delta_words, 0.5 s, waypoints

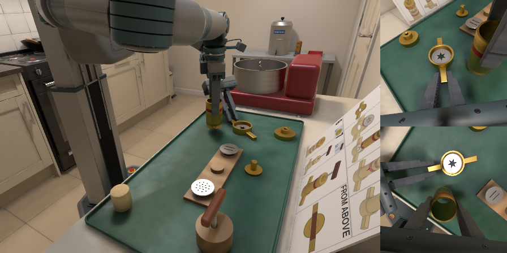R 68 313 718, 0 100 0, 4 0 -100, 55. L 141 384 773, 27 73 -62, -92 0 -40, 18. Base. Camera 1210, -2 47 88, 100 4 0

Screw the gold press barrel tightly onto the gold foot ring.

R right 100 up 14 near 5 ccw 37 tipright 1 close 10 L right 0 tipaway 0 close 18 B500500500
